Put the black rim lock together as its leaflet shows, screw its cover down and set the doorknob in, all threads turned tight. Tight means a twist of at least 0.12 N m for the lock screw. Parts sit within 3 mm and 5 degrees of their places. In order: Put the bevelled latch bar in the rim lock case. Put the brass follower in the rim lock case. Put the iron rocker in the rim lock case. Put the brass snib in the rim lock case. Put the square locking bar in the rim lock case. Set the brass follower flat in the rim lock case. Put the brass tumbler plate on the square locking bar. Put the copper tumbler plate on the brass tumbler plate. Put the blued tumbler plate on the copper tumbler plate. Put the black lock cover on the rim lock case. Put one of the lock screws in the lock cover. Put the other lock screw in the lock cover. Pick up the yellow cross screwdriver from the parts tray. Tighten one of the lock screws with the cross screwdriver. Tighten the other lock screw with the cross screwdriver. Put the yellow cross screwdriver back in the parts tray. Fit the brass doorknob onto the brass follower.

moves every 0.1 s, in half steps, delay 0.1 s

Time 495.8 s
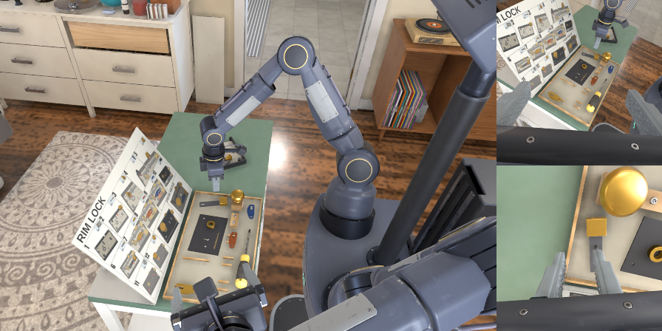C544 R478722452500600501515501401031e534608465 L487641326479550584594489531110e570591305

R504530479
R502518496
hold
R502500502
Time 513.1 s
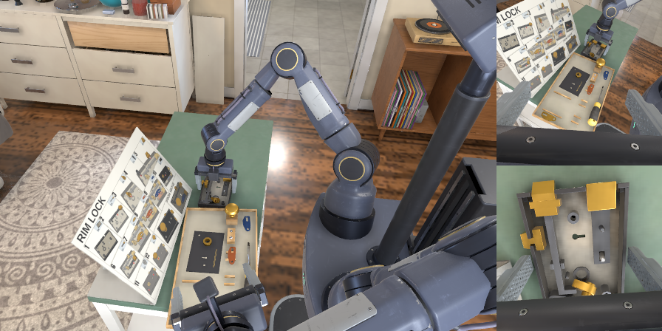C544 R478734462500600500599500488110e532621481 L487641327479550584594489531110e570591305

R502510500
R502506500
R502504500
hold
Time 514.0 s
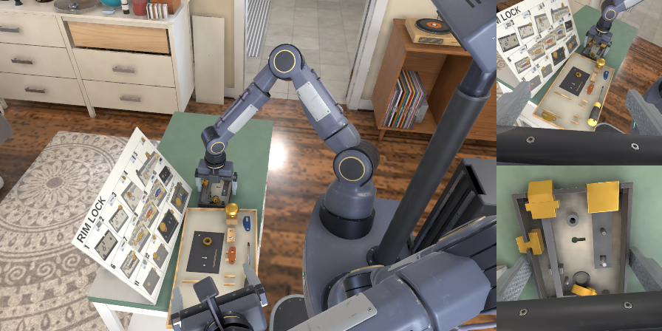C544 R478736462500600500599500488110e531622481 L487641327479550584594489531110e570591305

hold
R502498500500500500460
R502498500500500500490
R502498500500500500490
R502498500500500500490
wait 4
R500498504500498500500
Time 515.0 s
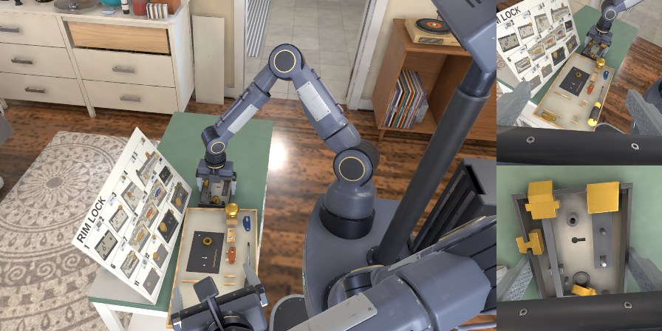C544 R478736462500600500599500488104e531622481 L487641327479550584594489531110e570591305

R501498508
R504498516500496500500
R504498522500494500500
R506498534500490500500
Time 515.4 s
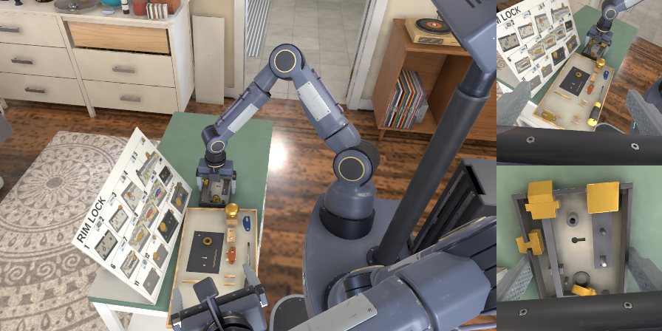C544 R478736464500600500600500490104e531622481 L487641326479550584594489531110e570591305

R507498542500488500500
R508498549500486500500
R510498553500484500500
R510498557500484500500
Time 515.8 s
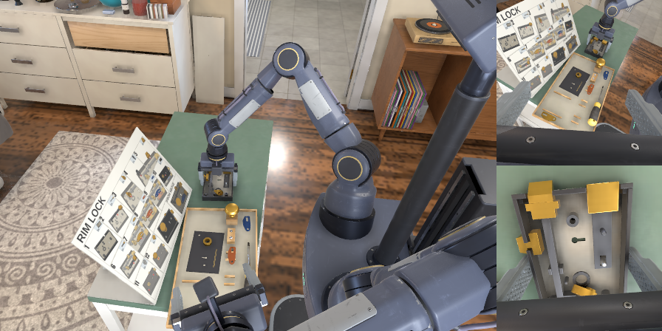C544 R479736472500600500600500500104e534623485 L487641327479550584594489531110e570591305

R510498557500484500500
R508498557500484500500
R508498557500484500500
R508498557500482502500
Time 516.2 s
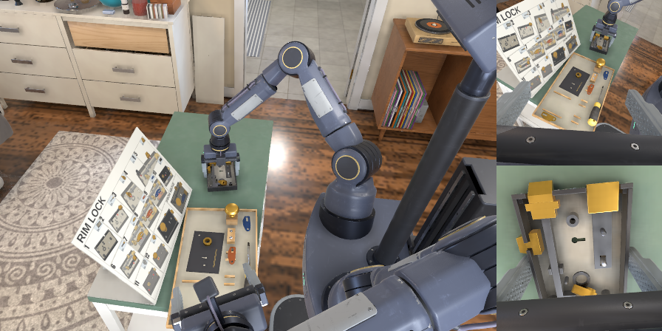C544 R481736484500600500599500512104e539625490 L487641327479550584594489531110e570591305

R510498555500482502500
R508498555500484502500
R508498555500484502500
R508498557502484502500
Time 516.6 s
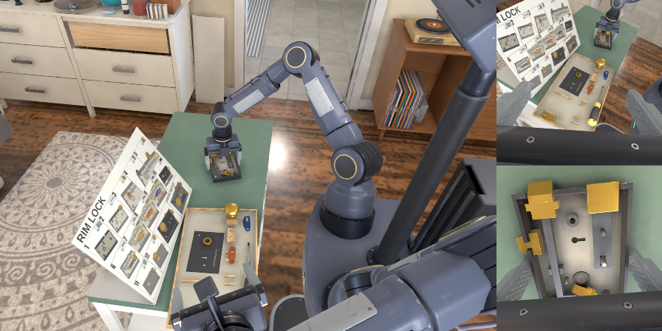C544 R483736496500600499597500524104e543627494 L487641327479550584594489531110e570591305

R508498557502484502500
R508498551502486502500
R507498544502488502500
R506498532502490502500
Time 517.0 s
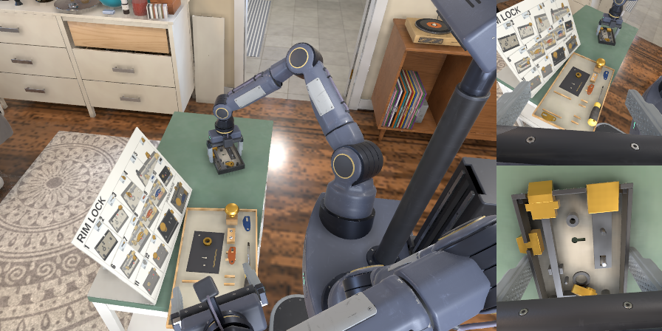C544 R484736507500600499594500535104e546630498 L487641327479550584594489531110e570591305

R505498524502492502500
R504498516
R501498510502498502500
hold
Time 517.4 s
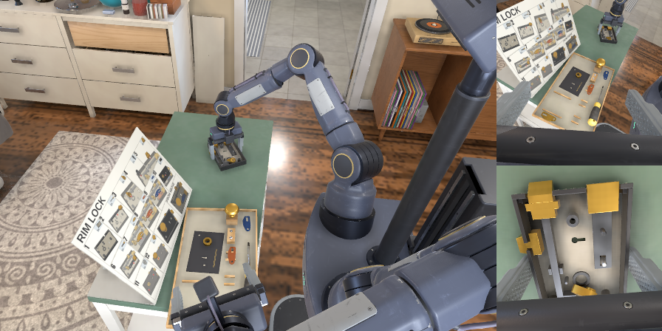C544 R485736511500600500592500539104e547631499 L487641327479550584594489531110e570591305

hold
hold
R502498500500498500510
hold
hold
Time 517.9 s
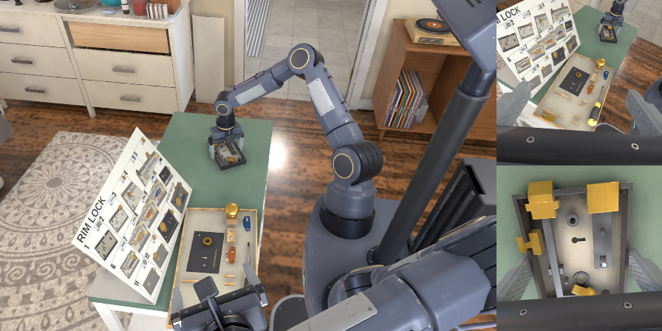C544 R485736511500600500592500540104e547631499 L487641327479550584594489531110e570591305

hold
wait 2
R502490500
R502474500
R503456494510508499500
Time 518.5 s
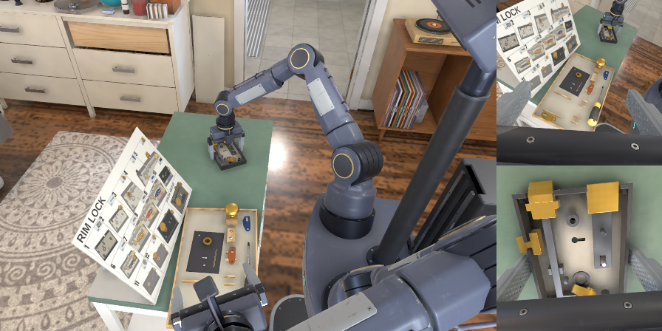C544 R485736511500600500592500540110e547631499 L487641327479550584594489531110e570591305

R510444483526522497500e500444462
R515448472542536497500
R520468468554546498500
R522482463560550499460
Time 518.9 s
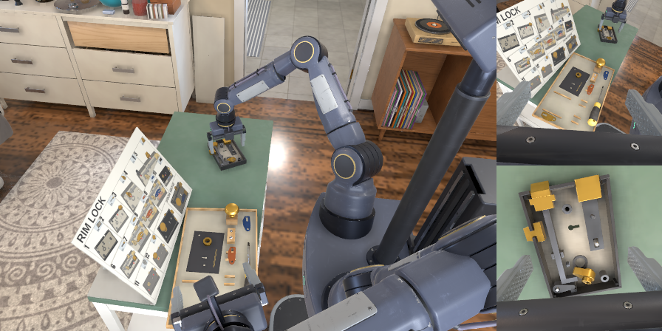C544 R487726509503599516596493526110e547621492 L487641327479550584594489531110e570591305

R522492467559546503460
R519500474551538508460
R512508483535524508460
R507512489519512504460
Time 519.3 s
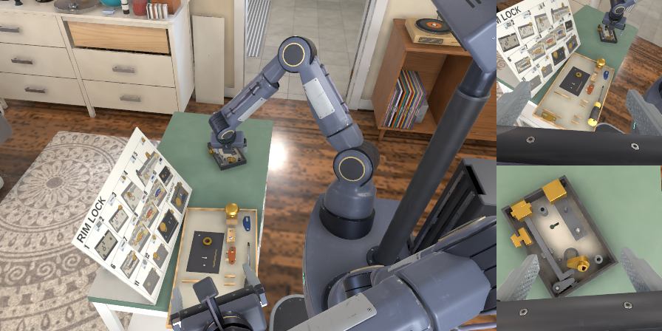C544 R490724502511585551599492492088e536615478 L487641326479550584594489531110e570591305

R506508495508506501460
R504504500502502500460
R502500500500500500466
hold
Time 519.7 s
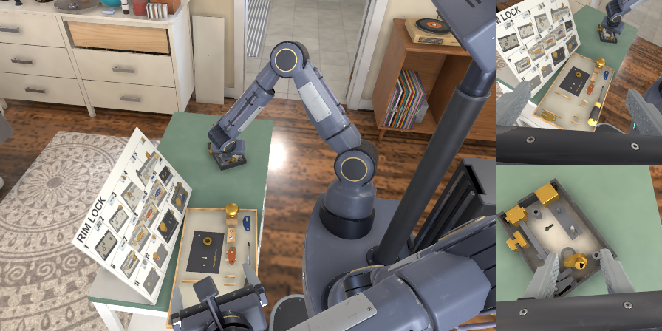C544 R491726501513581557599495485040e531617476 L487641327479550584594489531110e570591305

hold
hold
R502504502502500502500
R502512502506498503500
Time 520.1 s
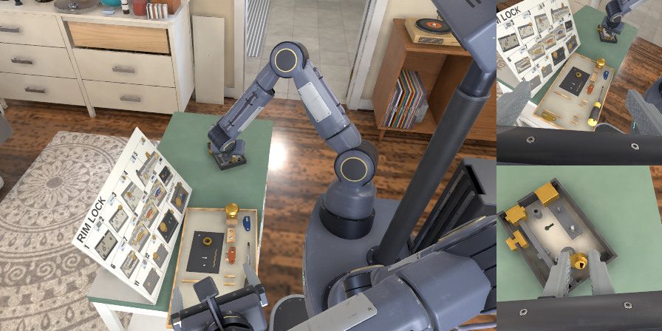C544 R491726501513581557599495485021e531617476 L487641327479550584594489531110e570591305

R502518500
R502518498
R502516500
R502514500
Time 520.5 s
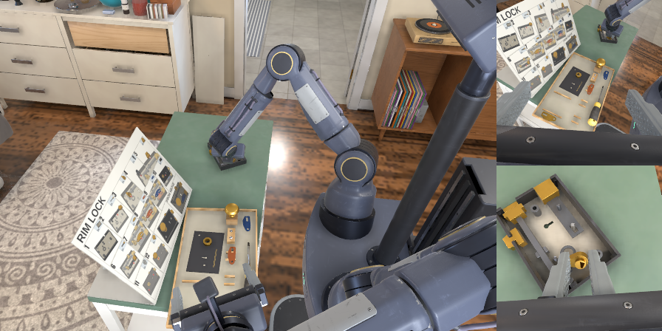C544 R491730501511579560599496486021e529619475 L487641327479550584594489531110e570591305

R502510500
R502506500
R502504502
hold
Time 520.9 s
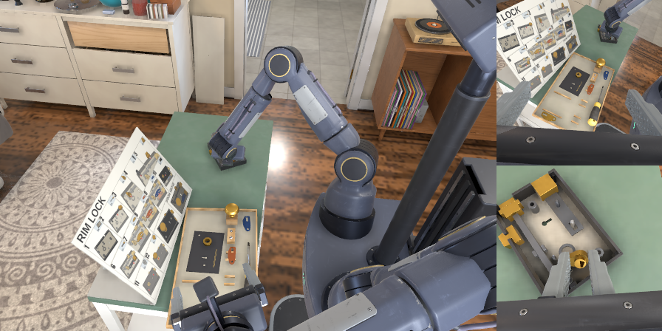C544 R491732501511579560599496486021e528620476 L487641327479550584594489531110e570591305

R502500500
R502500498500500500480
hold
hold
hold
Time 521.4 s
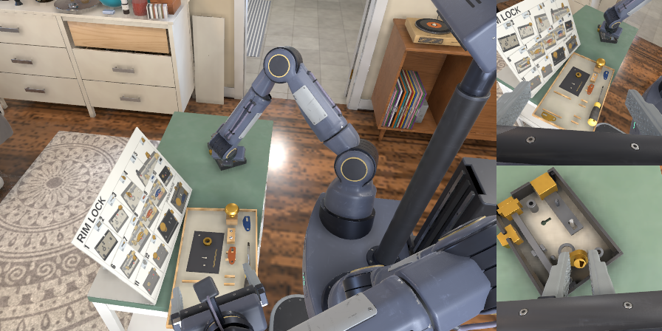C544 R491732501511579560599496486021e527621476 L487641327479550584594489531110e570591305

hold
hold
hold
hold
R502488502498498498500
